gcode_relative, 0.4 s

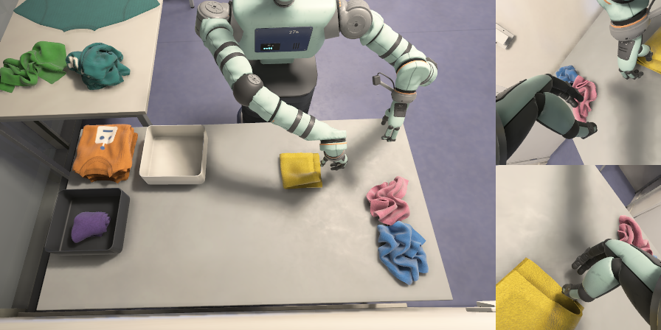R 496 156 814, -1 -36 -93, 1 93 -36, 28, tips 12 19 104, 18 60 105, 3 60 105. L 446 311 961, -9 0 -100, -99 9 9, 39, tips 13 -14 104, 18 -65 105, 3 -65 105. Base. Camera 948 -107 1797, -42 -2 -91, 2 100 -3

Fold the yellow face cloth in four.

T1 G91 G1 X-0.5 Y-2.7 Z28.0 A6.4 B0.0 C0.0 S34.7
T1 M100 (thumb) -0.2 -3.0 0.0
T1 M100 (index) 0.0 2.2 0.0
T1 M100 (middle) 0.0 2.2 0.0
T2 G91 G1 X0.0 Y0.0 Z0.0 A0.0 B0.0 C0.0 S38.9
